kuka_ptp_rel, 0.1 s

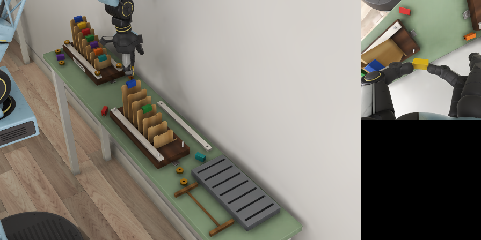R joints -13 27 0 119 -8 30 -37, 625 109 182, 8 -5 -100, 55 84 0, 29, tips 0 -28 159, 30 113 166, 0 24 160, -30 118 163. Torso joints 569. Base. Camera -60 -1420 1284, 40 66 -63, 86 -51 0

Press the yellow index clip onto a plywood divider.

PTP_REL {A1 -0.11, A2 -0.80, A3 -0.92, A4 0.25, A5 0.68, A6 0.60, A7 2.30}
GRIP(14.3)
SET_thumb({thumb_x 0.0, thumb_y 1.0, thumb_z -0.9})
SET_middle({middle_x 0.0, middle_y -1.0, middle_z -1.0})
